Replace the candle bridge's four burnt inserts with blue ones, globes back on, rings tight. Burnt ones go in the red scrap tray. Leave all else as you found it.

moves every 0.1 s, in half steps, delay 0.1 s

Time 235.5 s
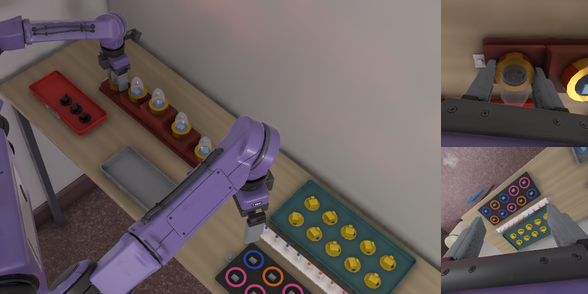C553 R521725384500600500465500594094e462693329 L437816552500600500559500419054e358752523

L500496500500420500500
L500496500500390500500
L500496500500372500500
L500494500500362500500
L500494500500360500500
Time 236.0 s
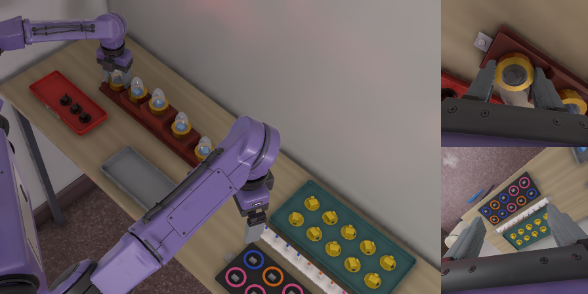C553 R521725385500600500465500594094e462693329 L437816552500600500596500473054e358752523

L500494500500360500500
L500494500500360500500
L500494500500360500500
L500494500500360500500
L500494500500360500500
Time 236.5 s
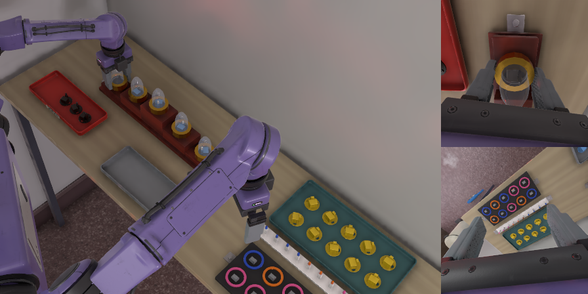C553 R521725385500600500465500594094e462693330 L437816552500600500572500569054e358752523

L500494500500360500500
L500494500502360499500
L500494500502360499500
L500494500500358500500
L500494500500358500500
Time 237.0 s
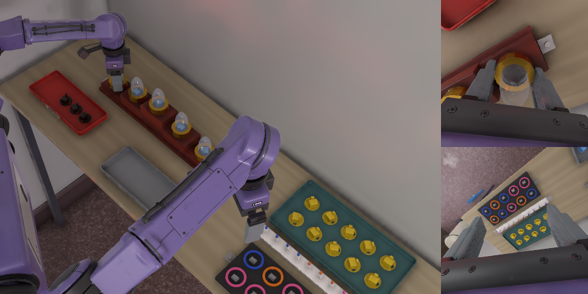C553 R521725385500600500465500594094e462693330 L437816552500600500478500598054e358752523

L500494500502360499500
L500494500502360499500
L500494500502360499500
L500494500502360499500
L500494500502360499500
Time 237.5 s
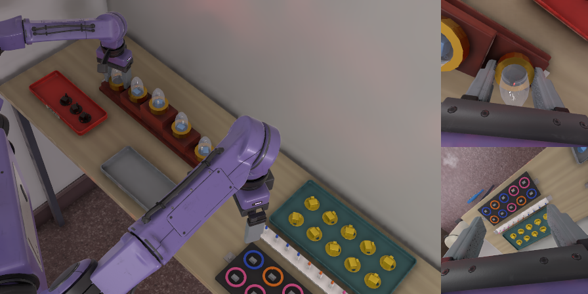C553 R521725385500600500465500594094e462693329 L437816552500600500405500531054e358752523

L500494500500368500500
L500494500500384500500
L500494500502414499500
L499498498500450500500
hold
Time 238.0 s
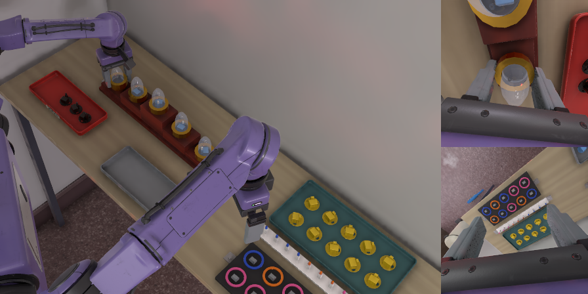C553 R521725384500600500465500594094e462693330 L437815552500600500414500450054e358751523

L500502500
L500500500
hold
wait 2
L500502500500500500506
L500504500500500500510
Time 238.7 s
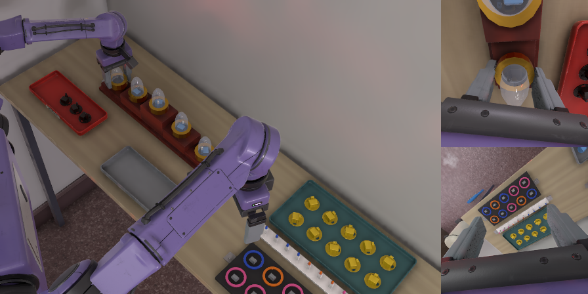C553 R521725384500600500465500594094e462693329 L437815552500600500416500445054e358751523

L500504500500500500507
L500500500
L500488500
L500476500
L500472500
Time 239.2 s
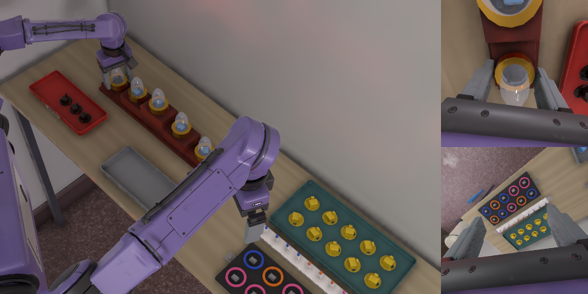C553 R521725384500600500465500594094e462693329 L437815552500600499416500445062e359751523

L497476499
hold
hold
L502498499
hold
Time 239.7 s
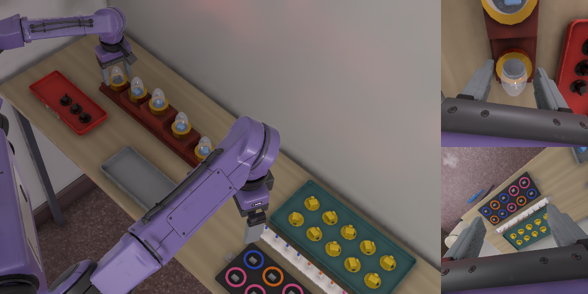C553 R521725384500600500465500594094e462693329 L437811552500600499416500445062e358752523

L500500500500500500496
L500500500
hold
L500500500500500500496
hold
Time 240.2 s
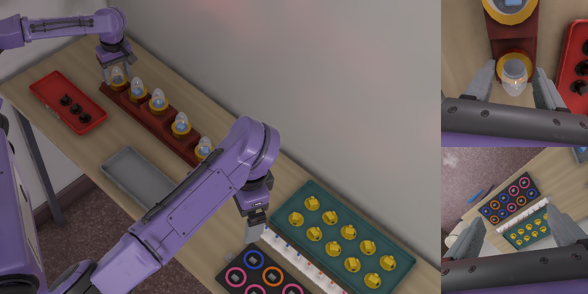C553 R521725384500600500465500594094e462693329 L437811552500600499416500445058e358751523

L500500500500500500496
hold
L500498500502500499496
hold
L500498500500500500496
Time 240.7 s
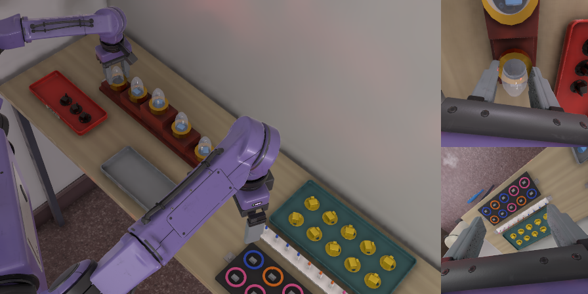C553 R521725384500600500465500594094e462693329 L437811552500600500416500445046e358751523

hold
L500500500500500500496
hold
L499500498500500500496
hold
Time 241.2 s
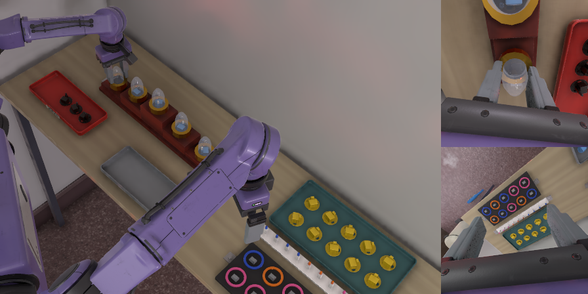C553 R521725384500600500465500594094e462693329 L437811552500600500416500445038e358751523

L500500500500500500496
L500500500
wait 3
L500484500
L500468500
L500438500
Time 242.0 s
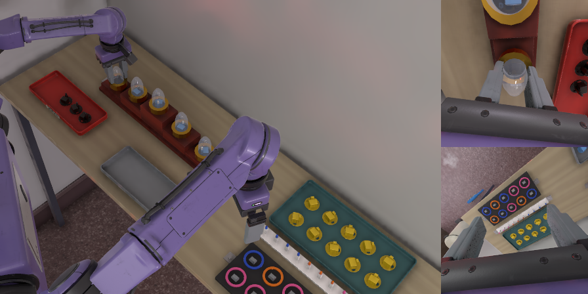C553 R521725384500600500465500594094e462693329 L437811552500600500416500445034e358752523

L503416501
L509398508
L517396520
L532420538
L545454552
